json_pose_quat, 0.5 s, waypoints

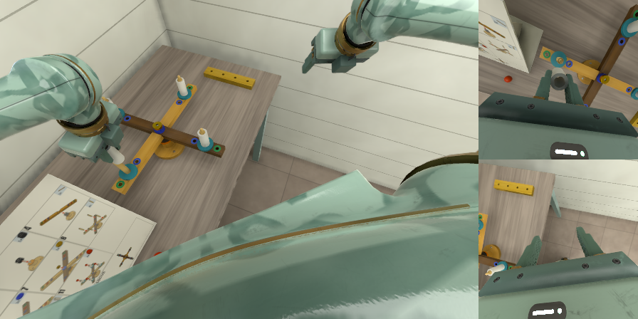R 412 -380 317, 47 -17 -86, -35 -94 -1, 68. L 426 162 243, 15 21 -97, 82 -57 0, 25. Base. Camera 99 -25 638, 43 -18 -89, -39 -92 0
{"right": {"position": [0.412, -0.380, 0.317], "rotation": [0.043, 0.950, -0.171, 0.257], "gripper": 0.068}, "left": {"position": [0.426, 0.162, 0.243], "rotation": [0.060, -0.878, -0.461, -0.115], "gripper": 0.025}, "base": [0.000, 0.000, 0.000]}

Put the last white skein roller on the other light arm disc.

{"left": {"position": [0.443, 0.182, 0.233], "rotation": [0.065, -0.877, -0.460, -0.120], "gripper": 0.000}}
